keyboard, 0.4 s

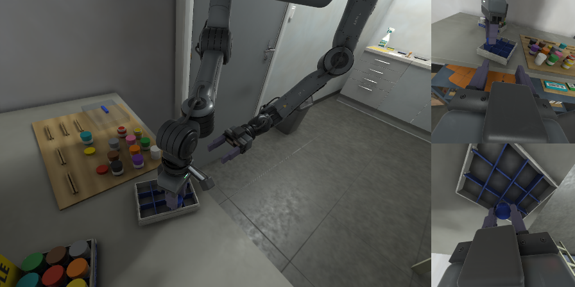R -42 477 327, 0 100 0, 39 0 92, 33. L 70 448 497, -74 21 -64, -65 0 76, 60. Base. Camera 527, 9 63 77, 99 -14 0

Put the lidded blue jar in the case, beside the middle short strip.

R> z10
